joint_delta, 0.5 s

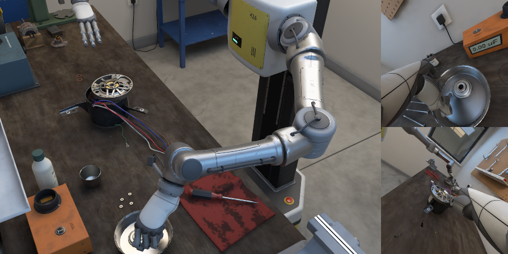R joints 83 86 -77 98 146 -59 -63, 600 -317 1059, 4 22 -97, 17 96 23, 39, tips 30 105 101, 29 155 105, 5 165 111, -19 157 105. L joints 55 67 -48 72 -129 62 -130, 755 487 918, 8 4 -100, -87 -48 -9, 16, tips 16 -28 122, 17 -74 123, 7 -47 80, -11 -43 71. Torso joints 689. Camera 959 1057 1810, -37 -66 -65, -87 49 0

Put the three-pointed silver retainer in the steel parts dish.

R500500500500500500500499t500500500i500499501m500500500r500500500 L555563516583551596503501t500500500i500500500m500499499r500500500
